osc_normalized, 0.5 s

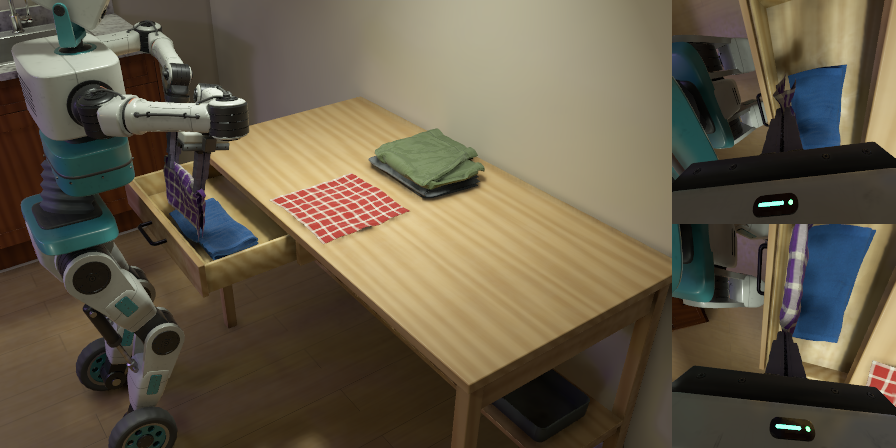R 271 -182 884, -24 -2 -97, 97 1 -25, 2. L 267 6 884, -24 -7 -97, 97 1 -24, 2. Base. Camera -255 -1770 1771, 44 73 -53, 85 -53 -2

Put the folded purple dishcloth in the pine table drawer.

[-0.038, -0.011, -0.040, 0.004, 0.022, -0.001, 0.98, -0.037, -0.013, -0.041, 0.000, 0.010, 0.001, 0.97, 0.000, 0.000, 0.000]
